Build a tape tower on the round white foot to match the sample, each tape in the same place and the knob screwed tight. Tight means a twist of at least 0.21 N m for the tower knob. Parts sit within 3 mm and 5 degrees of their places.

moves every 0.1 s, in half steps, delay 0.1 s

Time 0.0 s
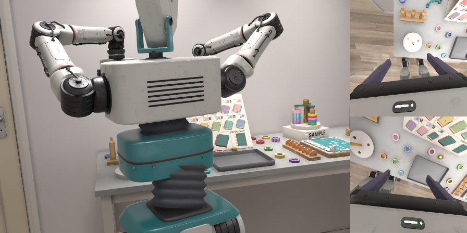C511 R529567618500600500591500542128e589481577 L443547594500600500591500542128e397482535

hold
B496500495
B486500484
B473501468
R504498495 B461502454
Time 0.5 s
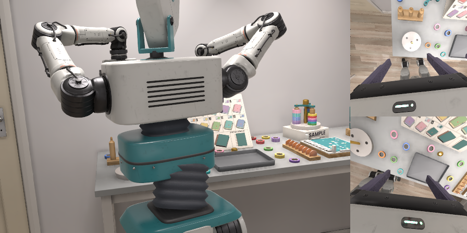C511 R537567611500600500593500537128e595481567 L450547591500600500593500537128e401482534

R504498495 L504496495 B452502442
R503498496 L504498498 B446503435
B443504432
B444504433
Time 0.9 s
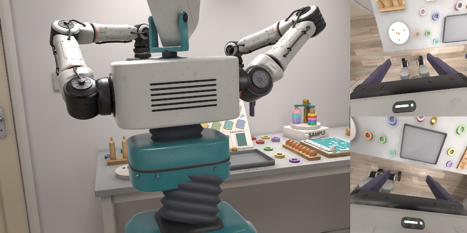C511 R566567578500600500598500519128e615481524 L478547575500600500598500519128e418482529

B448503437
B455502446
B466501458
L497502504 B478501473
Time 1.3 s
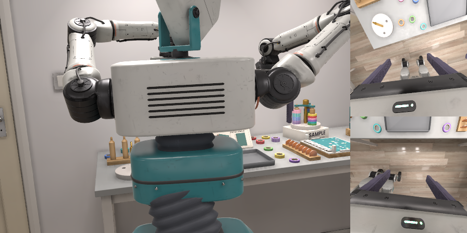C511 R586567545500600501600500502128e625481484 L498547557500600500600500502128e432482523

R498502505 B491501488
R497502506 L496502505 B503500492
B515499482
L502502504 B525499467
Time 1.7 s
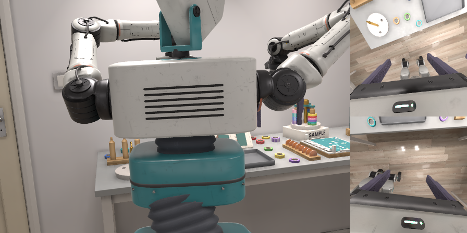C511 R589567542500600500600500498128e626481479 L502547558500600500600500498128e434482526

R504502500 L505502502 B533499454
B540498443
B545497435
R503502501 B549497430
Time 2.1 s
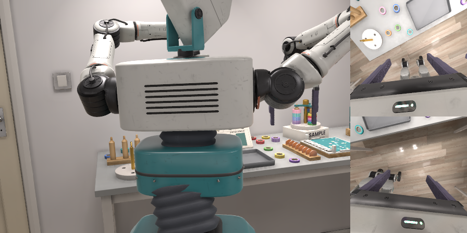C511 R606567544500600500598500481128e631481475 L522547574500600500598500481128e450482553

L503500501 B551497428
B550496429
B547496433
B542497440
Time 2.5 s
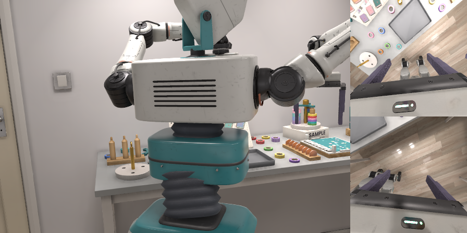C511 R627567542500600500592500460128e637481469 L553547589500600500592500460128e478482584

B536499449
R497498499 L497500499 B528499461
B518499474
B508500488
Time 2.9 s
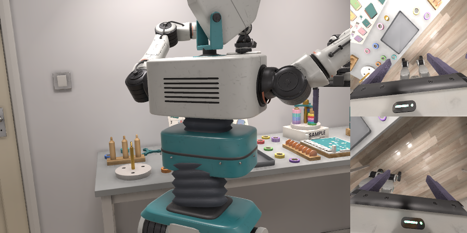C511 R639567538500600500586500449128e640481465 L571547595500600500586500449128e496482599

R497498499 L496498497 B502500501
R496498502 B502500512
B505500522
B509501531
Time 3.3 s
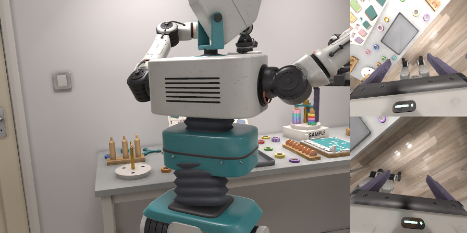C511 R638567543500600500588500452128e641481470 L568547597500600500588500452128e493482600

L499500503 B511501540
R499500503 B513501548
L498500501 B515500555
B517500561
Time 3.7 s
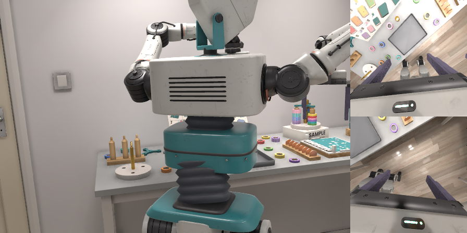C511 R633567565500600500594500465128e646481494 L556547608500600500594500465128e481482600

B518501567
R498500501 L498500501 B519502572
B520502576
B520501578
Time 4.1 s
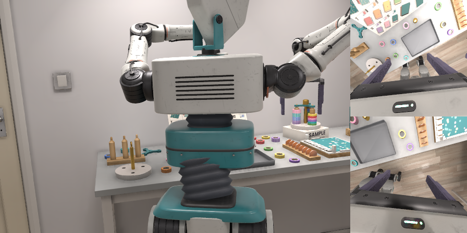C511 R619567596500600500599500486128e648481529 L534547622500600500599500486128e463482597

B521501579
R500500500 B521502579
B521502578
B520501576
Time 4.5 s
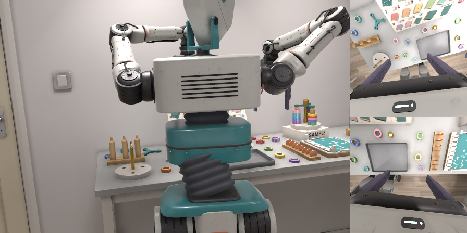C511 R596567626500600500599500510128e640481568 L508547630500600500599500510128e444482589

B519501573
B517501568
B516501562
B515501556
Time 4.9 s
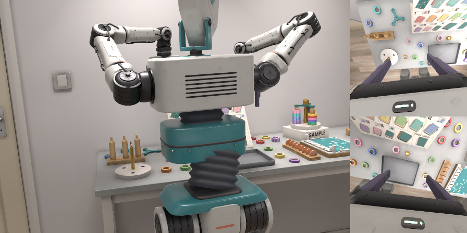C511 R571567646500600500595500531128e626481599 L484547632500600500595500531128e430482579

R502500499 B513501548
B510500540
L502500499 B508500531
B506500522
